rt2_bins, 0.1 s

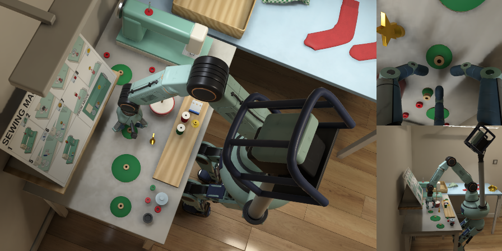R 434 49 39, 1 0 -100, 100 5 1, 46, tips 0 -31 133, 27 16 132, -27 16 132. Base. Camera 233 579 1637, -1 -36 -93, -93 -35 14

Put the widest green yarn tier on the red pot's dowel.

0 127 129 131 128 128 128 172 128 128 128 128 128 128 128 128 128 128 128 128
